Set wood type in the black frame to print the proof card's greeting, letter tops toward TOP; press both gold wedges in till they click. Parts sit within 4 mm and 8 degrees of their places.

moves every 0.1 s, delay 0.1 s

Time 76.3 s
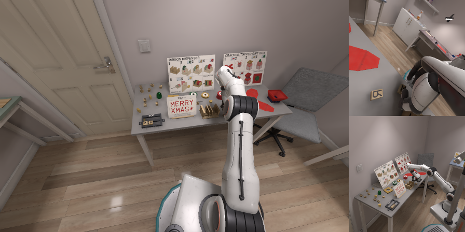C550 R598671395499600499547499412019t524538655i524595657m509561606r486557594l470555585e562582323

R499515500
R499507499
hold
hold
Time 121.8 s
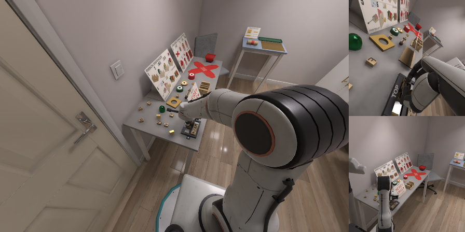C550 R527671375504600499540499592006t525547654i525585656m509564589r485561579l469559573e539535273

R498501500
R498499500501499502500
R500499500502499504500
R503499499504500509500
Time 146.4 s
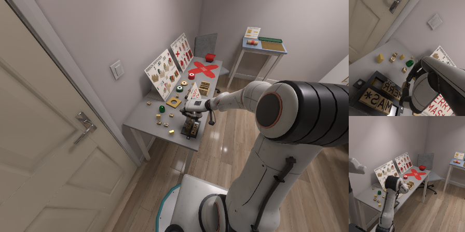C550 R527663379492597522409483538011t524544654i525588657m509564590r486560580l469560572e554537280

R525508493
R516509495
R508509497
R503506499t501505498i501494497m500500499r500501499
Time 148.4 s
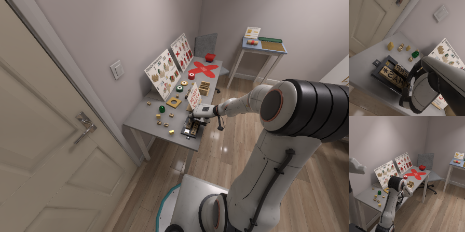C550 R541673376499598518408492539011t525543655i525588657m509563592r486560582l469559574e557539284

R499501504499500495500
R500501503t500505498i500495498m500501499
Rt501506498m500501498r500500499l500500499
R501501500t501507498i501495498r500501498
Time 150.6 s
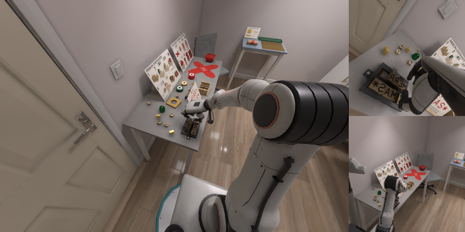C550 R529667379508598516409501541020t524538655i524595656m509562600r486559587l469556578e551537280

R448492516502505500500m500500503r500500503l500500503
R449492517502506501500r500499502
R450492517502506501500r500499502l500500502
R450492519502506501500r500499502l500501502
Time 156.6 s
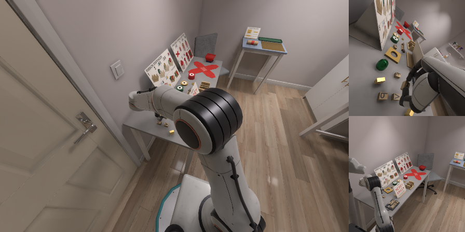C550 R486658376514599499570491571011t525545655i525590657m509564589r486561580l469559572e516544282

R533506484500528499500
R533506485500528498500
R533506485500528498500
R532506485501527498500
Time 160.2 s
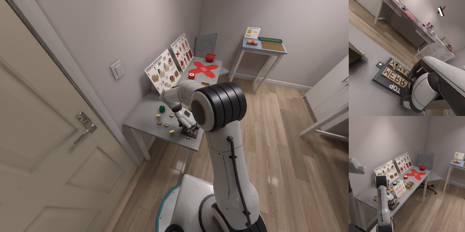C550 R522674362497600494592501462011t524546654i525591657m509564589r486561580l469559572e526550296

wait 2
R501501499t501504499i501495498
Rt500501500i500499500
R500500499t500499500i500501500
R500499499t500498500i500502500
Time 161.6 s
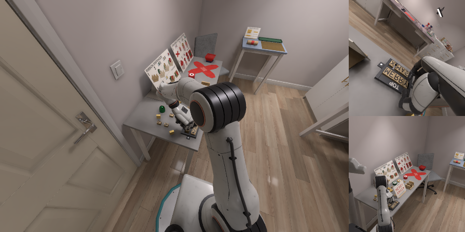C550 R516668365497600494593501462017t524539654i524594657m509561601r486559587l469556578e524550296

R455496523501494500500m500500502
R454496524502491500500r500500503l500500502
R454496523503485500500m500500501r500501501l500500502
R454496524504481500500l500500503
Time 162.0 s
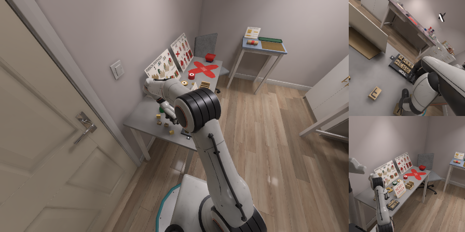C550 R498666374499600494595499470018t524539654i524595657m509561604r486557593l470556581e515560301

R456498523504482500500
R460501522504486501500l501500502
R467504520503491501500
R472506517502494501500
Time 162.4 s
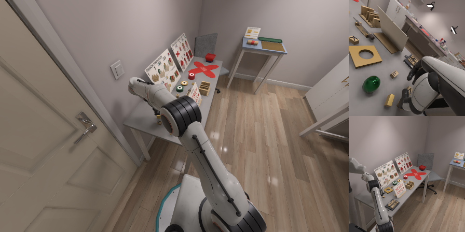C550 R480665384501600497600499494018t524539654i524595657m509561605r486557594l470556583e505569304

R480511512502496501500l500500501
R487515507
R494515504
R499511501
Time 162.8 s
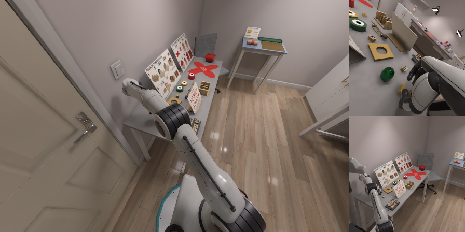C550 R470670390501600499600499500018t524539654i524595657m509561605r486557594l470556584e499579307

R500505500
hold
hold
hold
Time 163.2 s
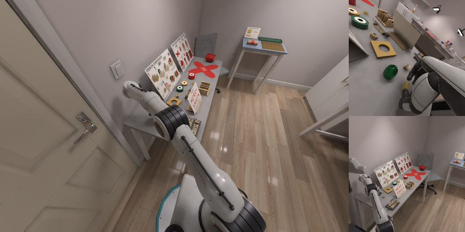C550 R469673390500600499600500500018t524539654i524595657m509561605r486557594l470556585e498581307

Rt500503500i500497499
Rt500508501i501491500
Rt500501500i500499499
Rt500502499i500497499m500500499r500500498l501500499
Rt500496500i501496500m500500501r500499500l501500500
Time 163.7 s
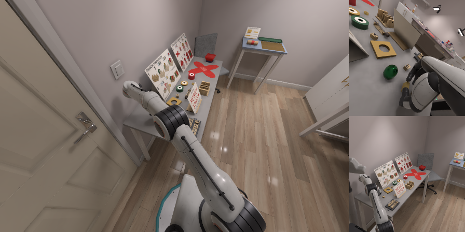C550 R469673390500600500600500500010t524544655i525590657m509561605r486557594l470556585e499581307

Ri500496500
Ri500495500r500500501l500500501
Rt500503499i500499499m500501500
Rt501507498i501496498m500501497r500501497l500500497
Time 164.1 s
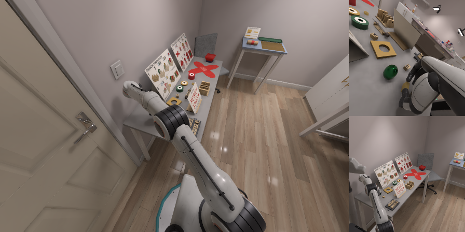C550 R469673390500600500600500500013t524540655i525588657m509561605r486557594l470556585e499581307

Rt501508498i501496498m500499495r500500496
Ri501495498m500500495r500500496l501500496
Ri501494498m500500495r500500496l501501496
R501498498t501507497i501493497m500500495r500500496
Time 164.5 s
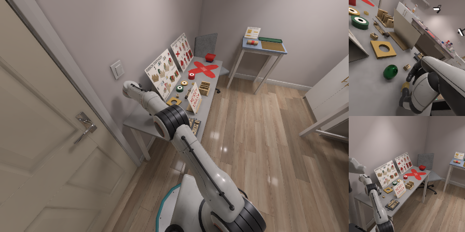C550 R469673390500600500600500500010t524543655i525587656m509561601r486557590l470556582e499581307

R503492498t501508497m500500496r500500496l501501497
R505485496500501500500t501509497i501492497m500500496r499501496l500501497
R513482491500503500500t500509497m500500496r499501496l500501497
R522483485501505500500m500500496r499501496l500501497
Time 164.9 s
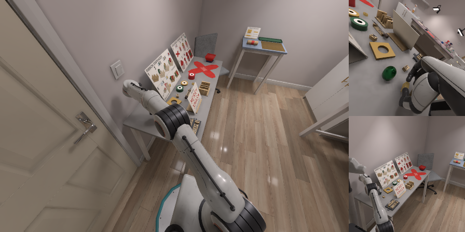C550 R470670390500600500600500499010t525543655i525587657m509562595r486557585l470557577e499579307

R532484479501508500500m500501496r500501497l500501497
R538485475500510500500
R542487472500510499500m500502498r500502498l500501498
R543488471500511499500
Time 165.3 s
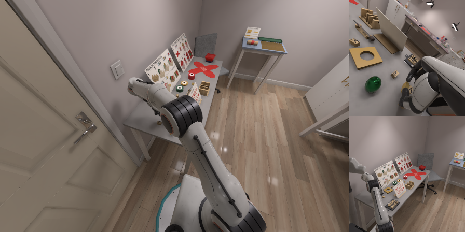C550 R483664382499600501599501488011t524543655i525587657m509562590r486558581l469559574e507564301

R542490470500512499500
R542491470500512498500r499502499
R540493470499511498500
R537495471499509498500
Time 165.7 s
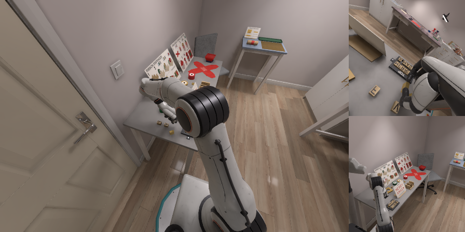C550 R499660372499600503597502474011t524543655i525587657m509564589r486560580l469559573e518551293

R534498474499507499500
R529501478499504499500
R524504483
R518506487
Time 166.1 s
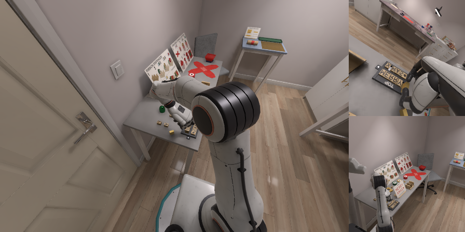C550 R514659361500600503593501463011t524543655i525587657m509564589r485561580l469559572e526543286

R511508492
R505508496
R502505498
hold
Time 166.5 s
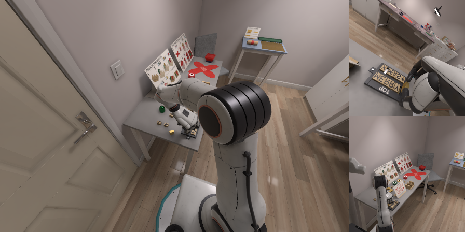C550 R521663356501600503593500462011t524543655i525587657m509564589r485561580l469559572e527542285

R500499499
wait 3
R501500499
R501503498
R500504498
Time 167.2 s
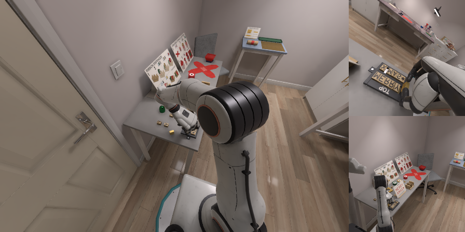C550 R521663356501600502593500462011t524543655i525587657m509564589r485561580l469559572e527542285

R500504498
R500504498
R501505499
R501504501
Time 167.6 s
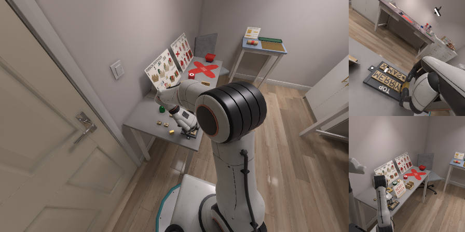C550 R520665356501600502593500462011t524543655i525587657m509564589r485561580l469559572e527543286

R502502503
R503501504
R503501504
R502501503
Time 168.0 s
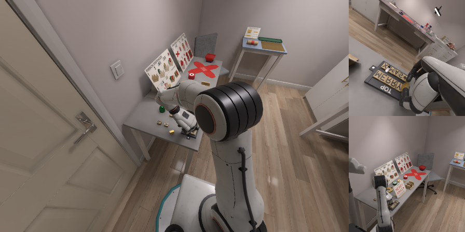C550 R521667357501600502593500462011t524543655i525587657m509564589r485561580l469559572e526544287

R501502501
R501504499
R500505498
R499504496
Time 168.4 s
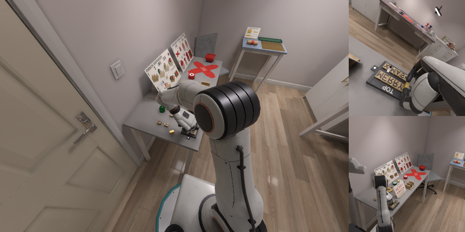C550 R521669358501600502593500462011t524543655i525587657m509564589r485561580l469559572e526545289

R499503496
R500502497
hold
hold
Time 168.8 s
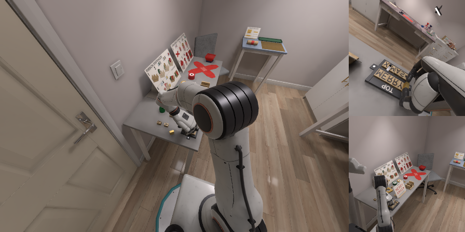C550 R521670357501600502593500462011t524543655i525587657m509564589r485561580l469559572e526545289

hold
R501500500t501512495i502488494
R501502500t502516494i503485492
R500503499
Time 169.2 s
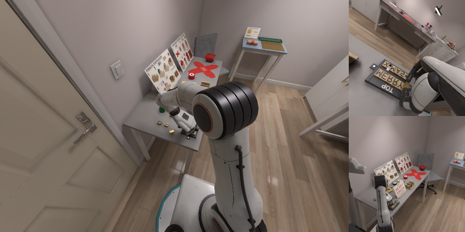C550 R521671357501600502593500462011t524543655i525587657m509564589r485561580l469559572e526545289

R500503499t502517493i503484492
R501504499
R501505499
R501506499
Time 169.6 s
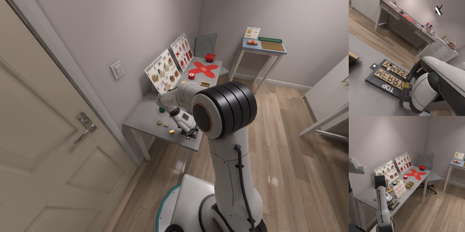C550 R521671357501600503593500462011t524543655i525587657m509564589r485561580l469559572e525545289

R501507498
R500506499
hold
hold
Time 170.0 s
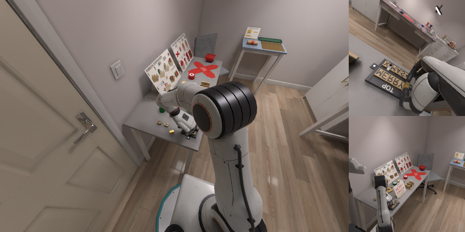C550 R521672357501600503593500462011t524543654i525588656m509564589r485561580l469559572e525545290

R500504499t501509497i501492497
R500502499t500500501i500499500
R500501499t500499500i500501500
R500500499t500498500i500502500
R501498499t500497500i500503500
